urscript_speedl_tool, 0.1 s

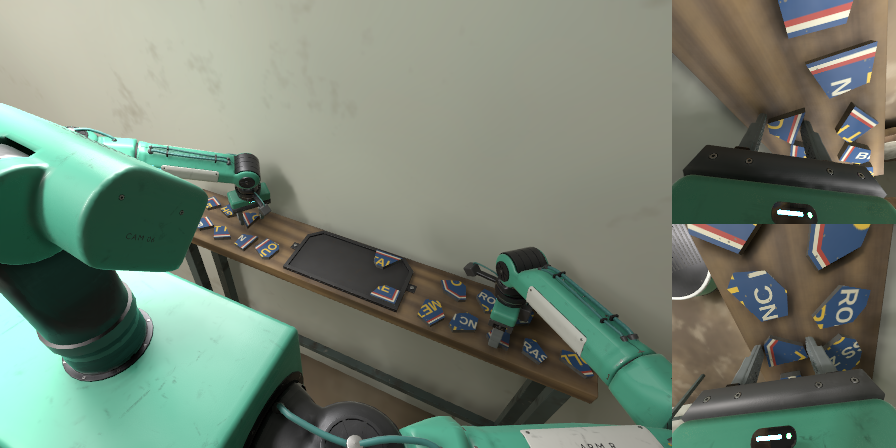R 373 759 471, 6 100 -4, 52 0 86, 63. L -253 762 857, -11 97 22, -89 0 -45, 51. Base. Camera 780, 0 68 74, 100 0 0

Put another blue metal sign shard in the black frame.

speedl(in_tool([-0.008, 0.000, 0.006, 0.00, 0.00, 0.00]), a=5) # right
rq_move(133) # right
speedl(in_tool([0.003, -0.001, 0.003, 0.00, 0.00, 0.00]), a=5) # left
rq_move(159) # left
set_base([0.000, 0.000, 0.00])
